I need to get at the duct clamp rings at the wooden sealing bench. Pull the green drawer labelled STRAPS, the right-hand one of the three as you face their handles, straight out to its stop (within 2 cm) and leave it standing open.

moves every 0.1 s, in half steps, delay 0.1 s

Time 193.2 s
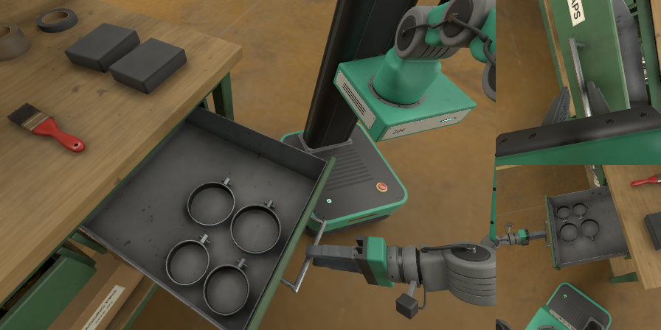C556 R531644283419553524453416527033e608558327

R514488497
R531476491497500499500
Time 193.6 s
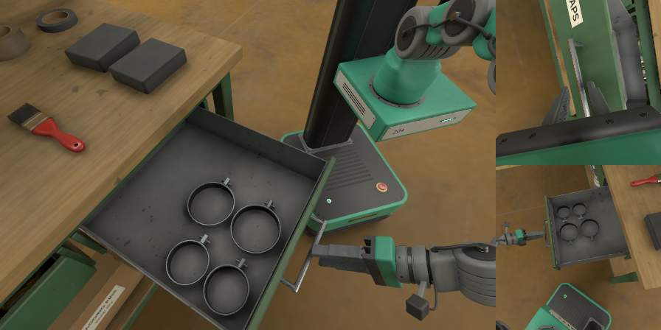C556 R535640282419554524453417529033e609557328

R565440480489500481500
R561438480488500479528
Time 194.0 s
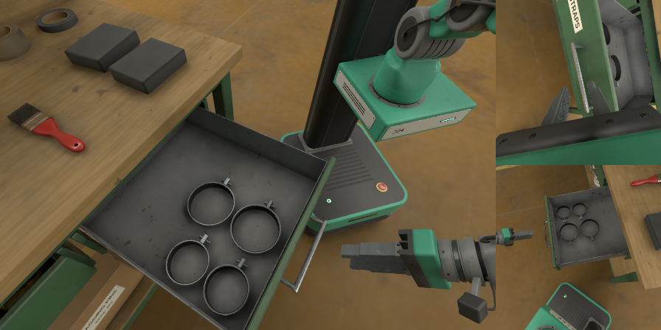C556 R548628278426565519443425534038e613545333

R523462494
R514478497
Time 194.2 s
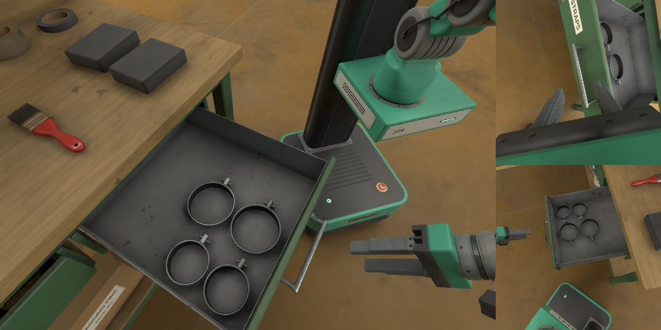C556 R551623277429569517440429536056e613541336

hold
hold
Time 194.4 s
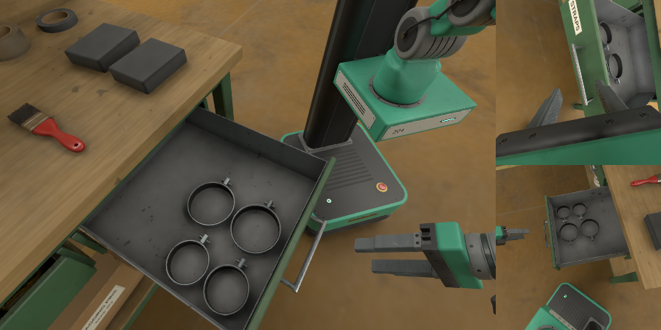C556 R552621276430569517440429536062e614540336

hold
R500500500499500498500
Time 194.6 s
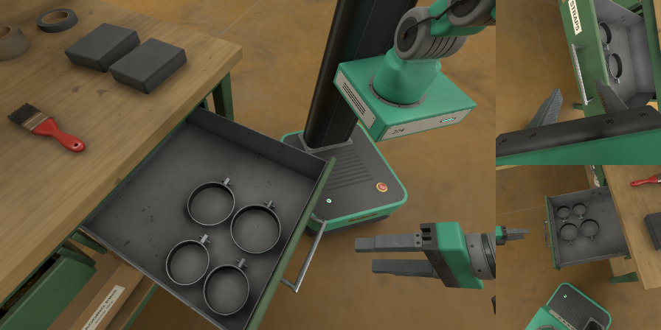C556 R552622276430569518440429536062e614540336

hold
hold
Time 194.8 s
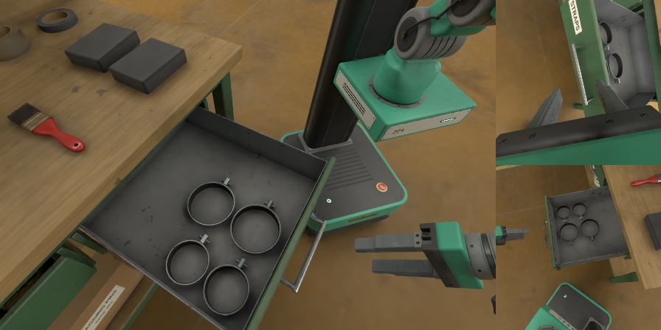C556 R552621276430569517439429537062e614540336

hold
hold
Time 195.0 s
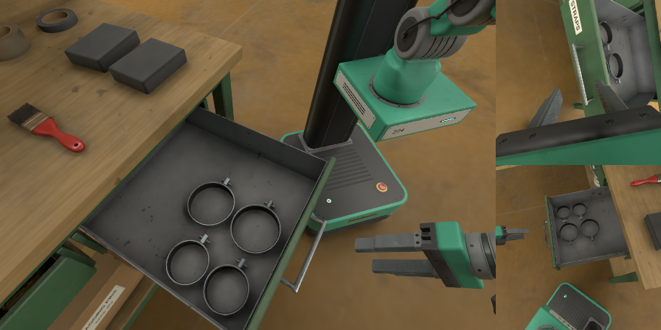C556 R552622276430569517439430537062e614539337

hold
hold
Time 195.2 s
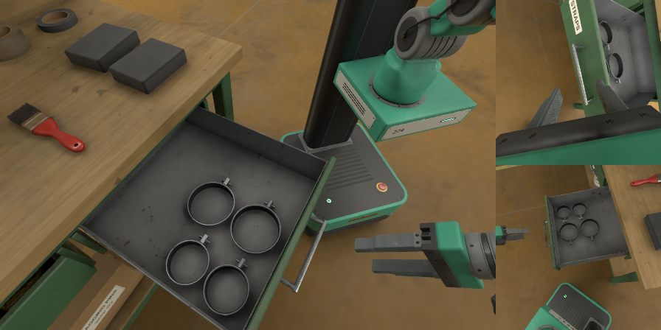C556 R552622276430569517439430537062e614539337

hold
hold
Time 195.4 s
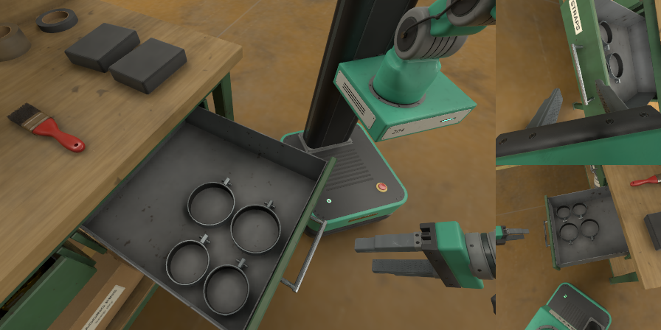C556 R552622276430569517439430537062e614539337

hold
hold
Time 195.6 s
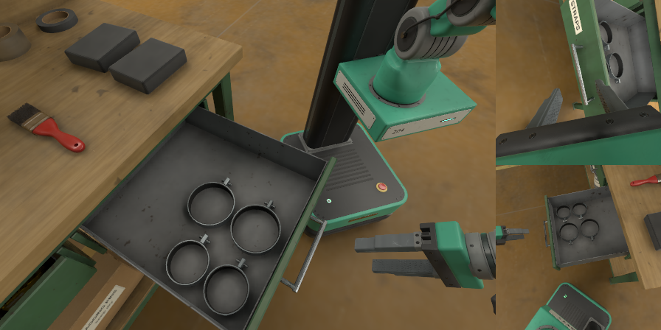C556 R552622276430569517439430537062e614539337

done
